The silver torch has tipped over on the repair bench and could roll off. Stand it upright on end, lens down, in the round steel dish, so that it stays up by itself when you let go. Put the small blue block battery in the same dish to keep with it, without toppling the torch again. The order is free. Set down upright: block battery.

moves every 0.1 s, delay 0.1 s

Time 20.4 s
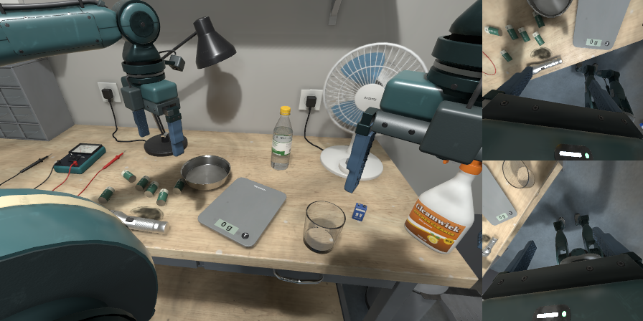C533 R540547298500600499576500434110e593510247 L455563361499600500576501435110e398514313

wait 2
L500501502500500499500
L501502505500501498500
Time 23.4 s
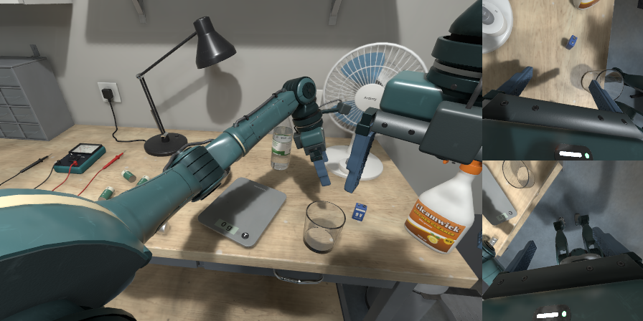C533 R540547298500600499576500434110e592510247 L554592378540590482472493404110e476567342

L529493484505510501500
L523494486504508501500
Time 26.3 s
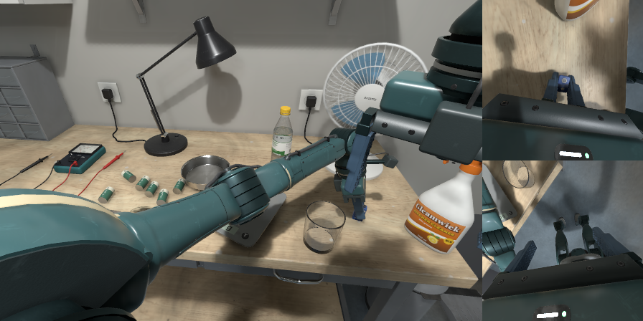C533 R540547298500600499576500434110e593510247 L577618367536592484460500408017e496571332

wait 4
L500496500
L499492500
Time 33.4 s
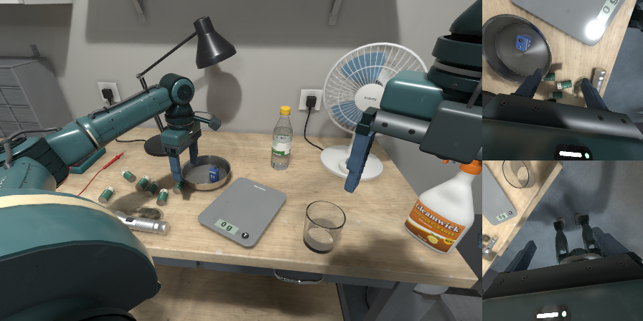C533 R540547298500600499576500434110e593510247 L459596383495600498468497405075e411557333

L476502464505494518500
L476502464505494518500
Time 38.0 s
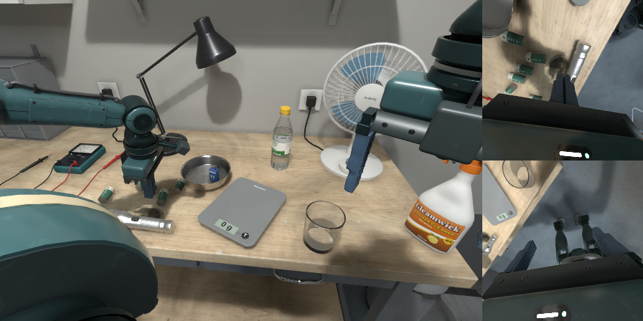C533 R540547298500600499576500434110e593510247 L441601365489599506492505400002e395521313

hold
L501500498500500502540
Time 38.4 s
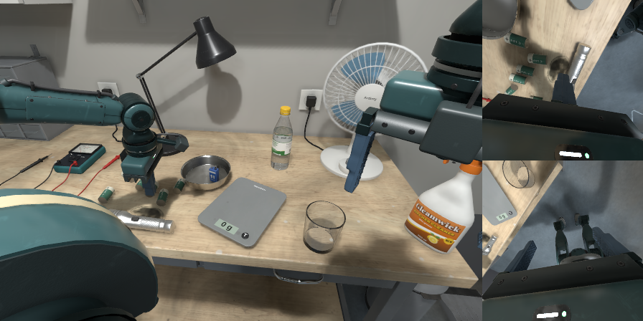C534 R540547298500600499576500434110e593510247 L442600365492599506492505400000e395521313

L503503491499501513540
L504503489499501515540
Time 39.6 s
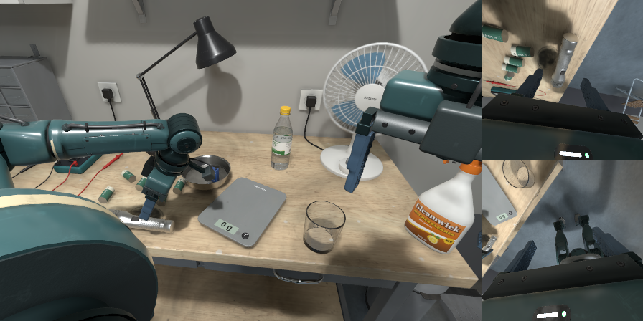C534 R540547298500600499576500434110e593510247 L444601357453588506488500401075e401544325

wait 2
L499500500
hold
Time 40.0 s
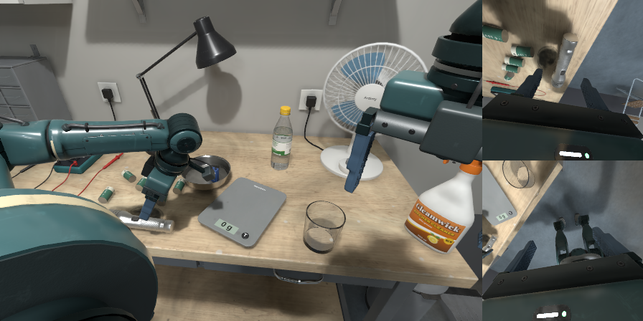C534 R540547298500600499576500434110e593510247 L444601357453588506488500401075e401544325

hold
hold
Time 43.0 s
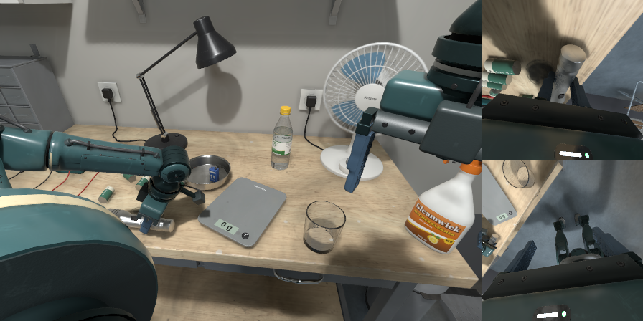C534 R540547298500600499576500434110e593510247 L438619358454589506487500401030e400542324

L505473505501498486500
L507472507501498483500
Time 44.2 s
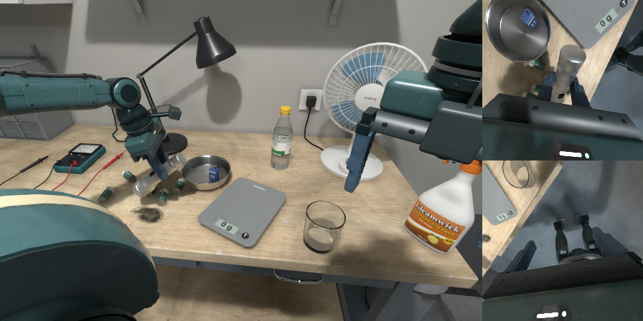C534 R540547298500600499576500434110e593510247 L451593378529596505499505400030e394524314

L513486527501498482500
L514486527500498482500
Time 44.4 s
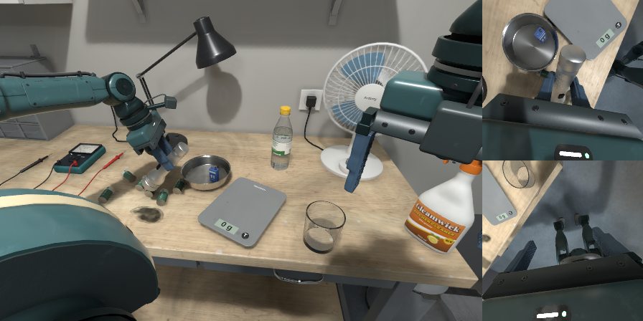C533 R540547298500600499576500434110e593510247 L454589384542591506501506400030e394527315

L514486527500497481500
L513486527500497481500
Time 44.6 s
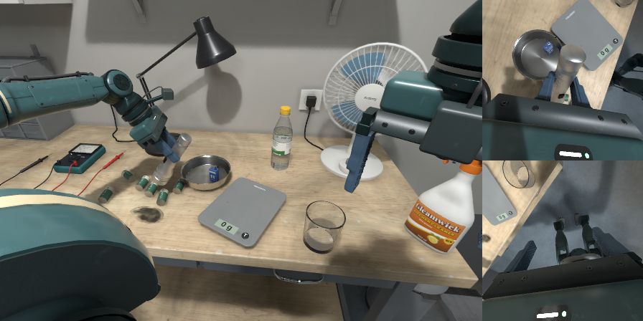C534 R540547298500600499576500434110e593510247 L456587388550586506503505400030e395531318

L513486527500497482500
L513487527501498482500
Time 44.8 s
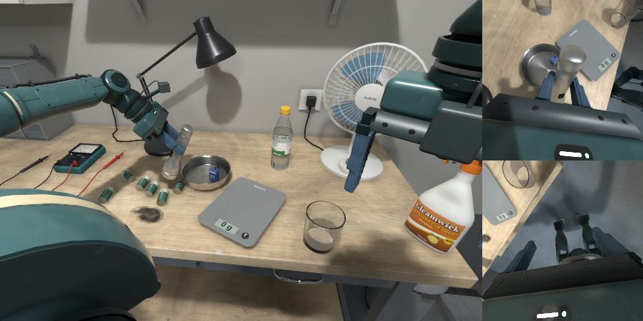C533 R540547298500600499576500434110e593510247 L459584395564576507506504400030e397536320

L514489527501498481500
L513492527500497481500
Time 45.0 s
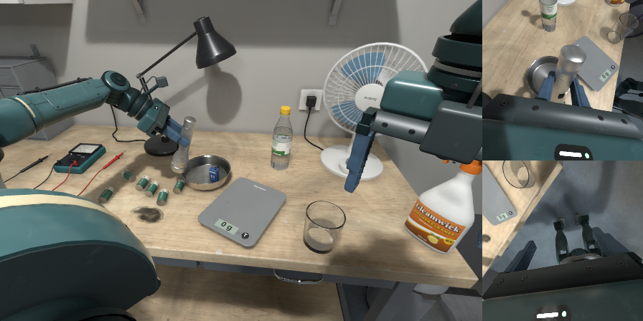C534 R540547298500600499576500434110e593510247 L462581401574567508508504400030e399540324

L511498524500497482500
L509504519501498484500
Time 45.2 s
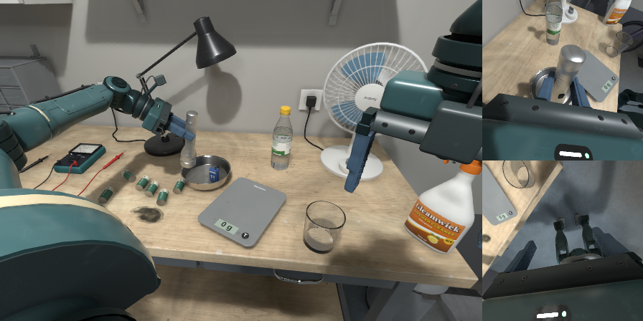C534 R540547298500600499576500434110e593510247 L465580406582556510511502401030e403545327

L505509512501498488500
L503509506500499492500
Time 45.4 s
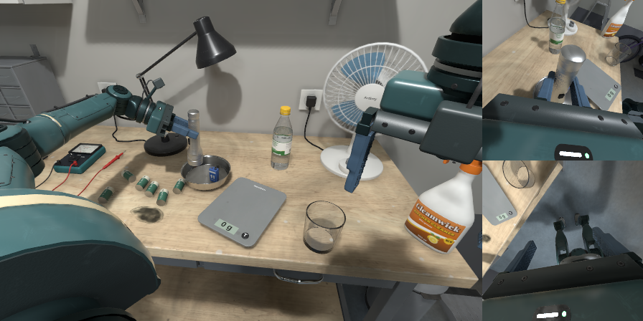C534 R540547298500600499576500434110e593510247 L467581410588546511512501401030e406550330

hold
L501501500
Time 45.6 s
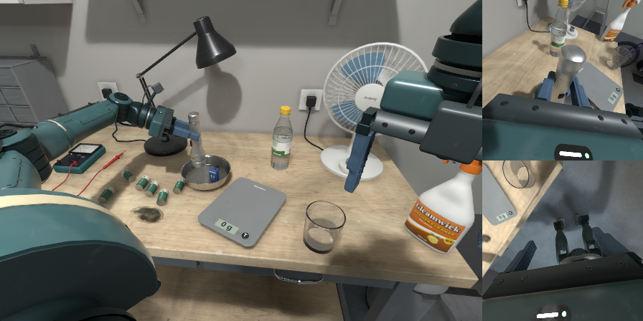C534 R540547298500600499576500434110e593510247 L467583411590542511513500401030e407552330

hold
hold
hold
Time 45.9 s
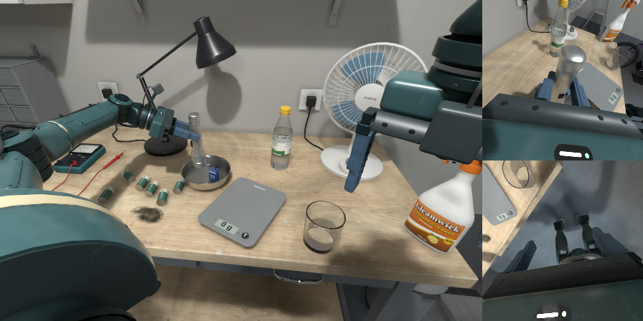C534 R540547298500600499576500434110e593510247 L467583411590542511513500401030e408553331

L500504500
L501509499
L501515499
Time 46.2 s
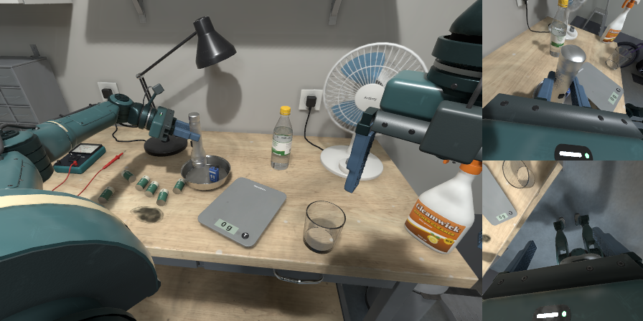C534 R540547298500600499576500434110e593510247 L467583411590542511513500401030e408553331

L501518499
L501517500
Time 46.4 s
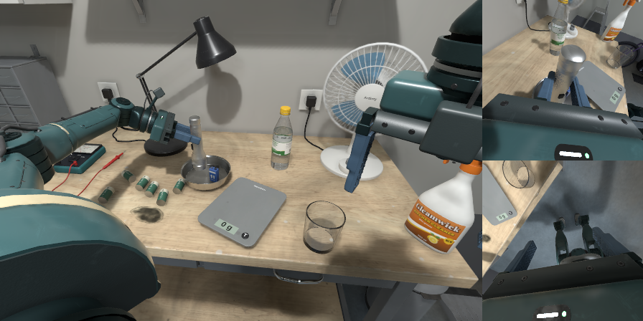C534 R540547298500600499576500434110e593510247 L467586411590542511512500401030e408554331

L501513499
L500509500
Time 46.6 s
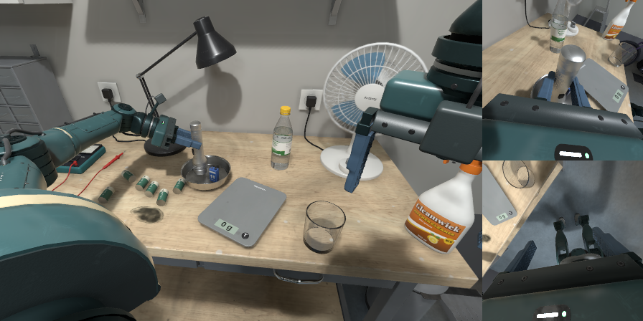C534 R540547298500600499576500434110e593510247 L468590411590542511512500401030e409555331

L500506500
L500505500e501506498
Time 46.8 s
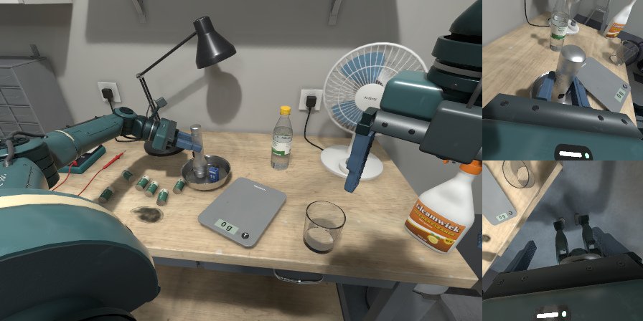C534 R540547298500600499576500434110e593510247 L468592411590542511513500401030e409556331

L500504499e500506498
hold
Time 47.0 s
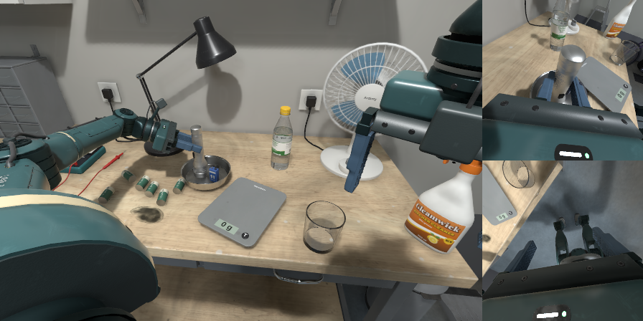C533 R540547298500600499576500434110e593510247 L467593411590542512513500401030e409557331

hold
hold
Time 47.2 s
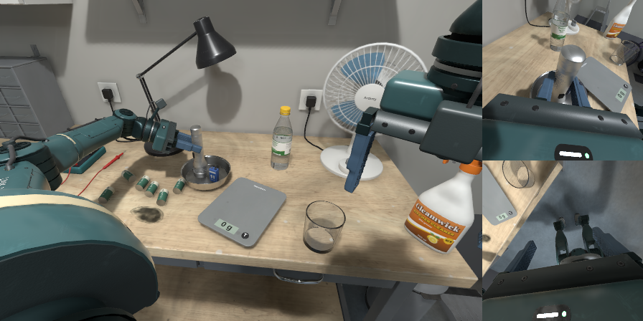C533 R540547298500600499576500434110e593510247 L467593411590542512513501401030e409558331

L501505499499500501528
hold
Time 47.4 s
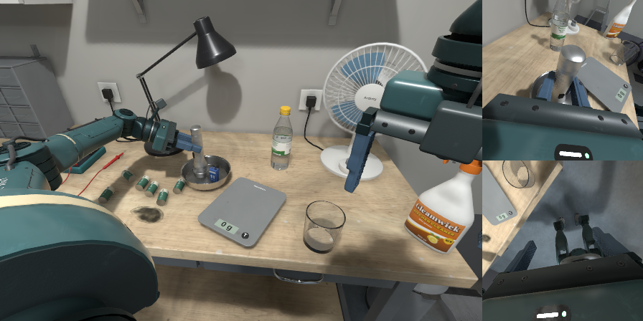C533 R540547298500600499576500434110e593510247 L467593411590542512513501401030e409558331

L500502500500500500500
hold
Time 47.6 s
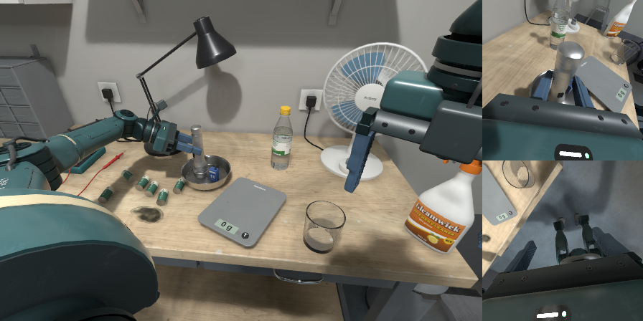C534 R540547298500600499576500434110e593510247 L468594411590542512513500401044e409558331

hold
hold
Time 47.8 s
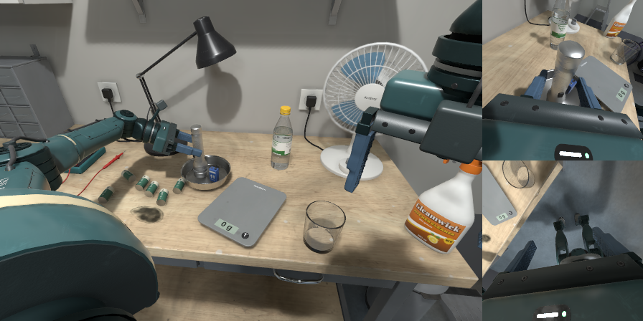C533 R540547298500600499576500434110e593510247 L467594411590542512513500401058e409558331

L499500500500500500522
L496498499
L488494498
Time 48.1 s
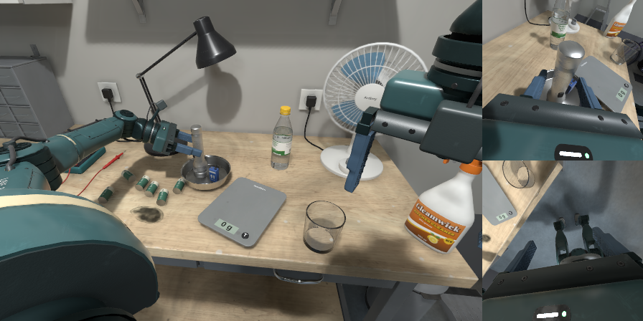C534 R540547298500600499576500434110e593510247 L467594411590542512513500401059e409558331

L479490497e493498495
L470486496e491497492
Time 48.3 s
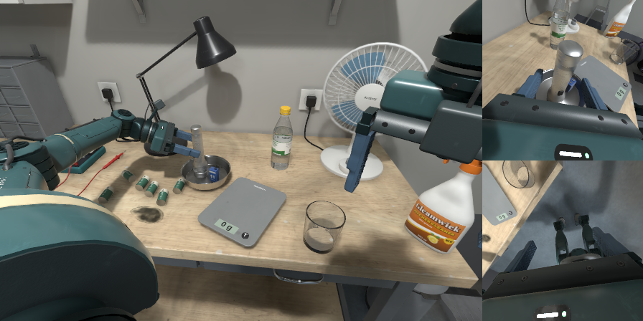C534 R540547298500600499576500434110e593510247 L465593410590542512513500401077e408557330

L462483495e491495493
L457480495e492493494
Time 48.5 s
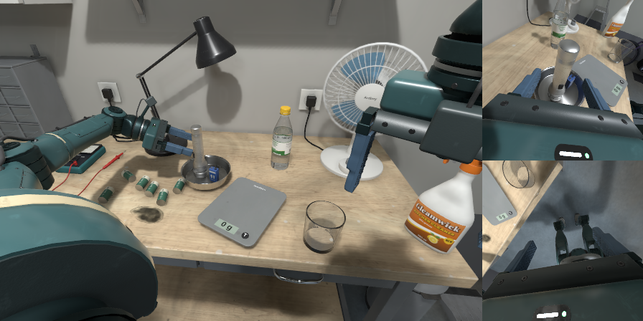C534 R540547298500600499576500434110e593510247 L459590410590542512513500401080e406557329

L456480493e493495494
L463483494e496498496
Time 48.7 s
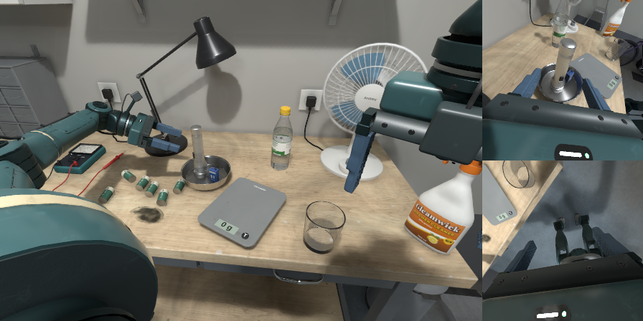C533 R540547298500600499576500434110e593510247 L450586409590542512513500401080e405555328

L474488496e500502499
L486494497e501503500
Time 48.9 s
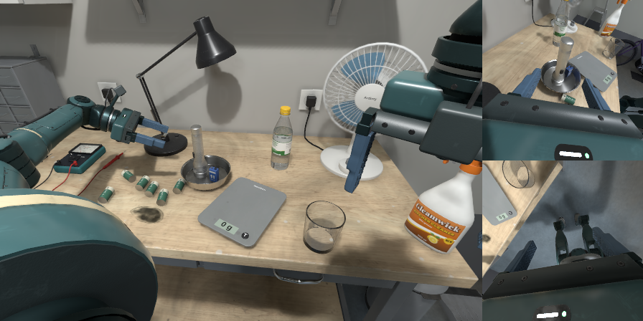C533 R540547298500600499576500434110e593510247 L442582408590542512513501401080e404554327

L494498499
hold
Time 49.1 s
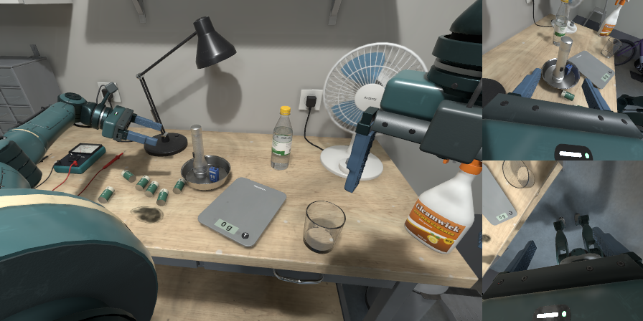C534 R540547298500600499576500434110e593510247 L439580407590542512513501401080e404555327

hold
hold
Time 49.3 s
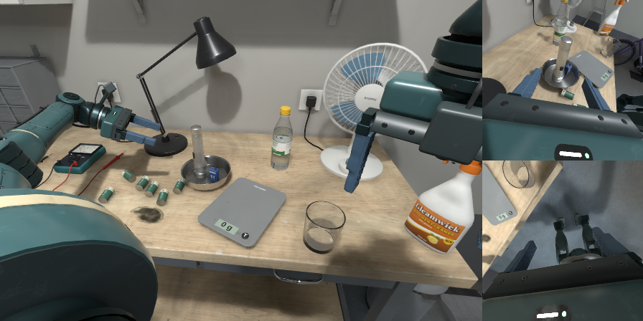C533 R540547298500600499576500434110e593510247 L438580407590542512513501401080e404555327

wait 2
L501499500
hold
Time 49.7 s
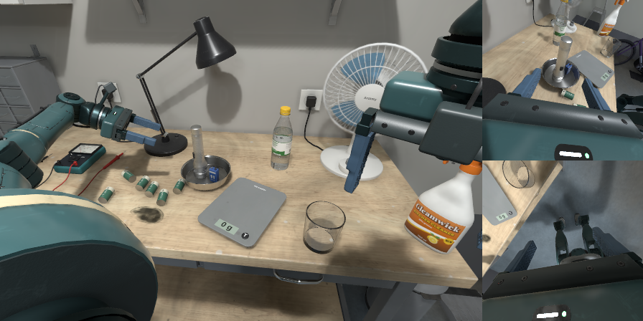C533 R540547298500600499576500434110e593510247 L438580407590542512513501401080e404555327

hold
hold
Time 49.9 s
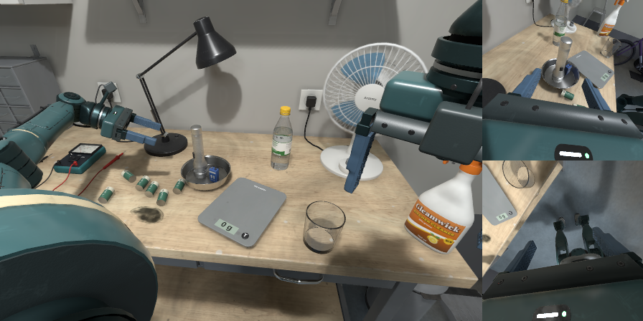C533 R540547298500600499576500434110e593510247 L438580407590542512513501401080e404555327

hold
hold
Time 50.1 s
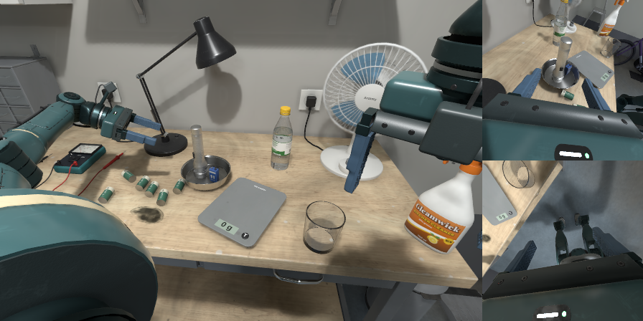C534 R540547298500600499576500434110e593510247 L438580407590542512513501401080e404555327

hold
hold
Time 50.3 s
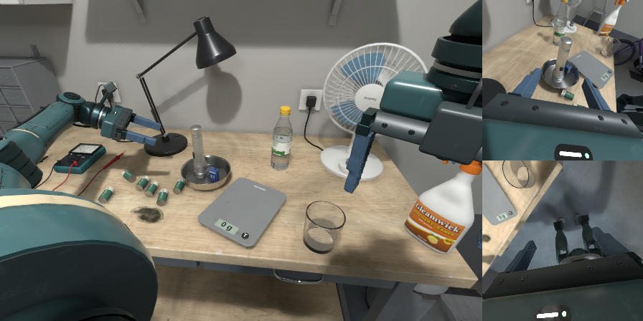C533 R540547298500600499576500434110e593510247 L438580407590542512513501401080e404555327

hold
hold
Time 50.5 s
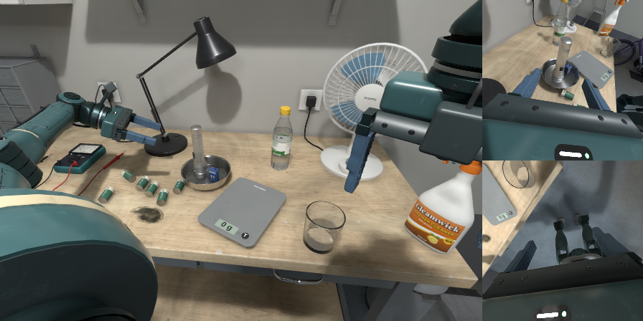C533 R540547298500600499576500434110e593510247 L438580407590542512513501401080e404555327

done
